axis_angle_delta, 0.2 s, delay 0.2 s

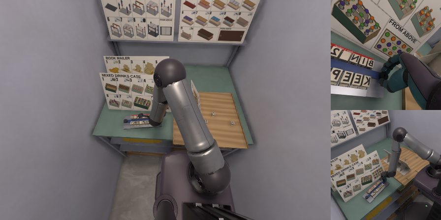R 446 231 45, 4 0 -100, 99 -14 4, 19, tips 15 29 124, 23 63 125, 7 64 125, -10 42 56, -22 42 51. Base. Head 3 57. Camera 11 160 842, 54 2 -84, 5 -100 0

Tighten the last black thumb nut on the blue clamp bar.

position: 0.1 0.1 0.0; rotation: -0.01 0.01 -1.00 51.7; gripper: 0.4; thumb: 0.3 2.7 -1.1; index: -0.2 -1.1 -0.4; middle: -0.1 -1.2 -0.5; ring: 0.0 0.0 0.0; little: 0.0 0.0 0.0
base: 0.0 0.0 0.0
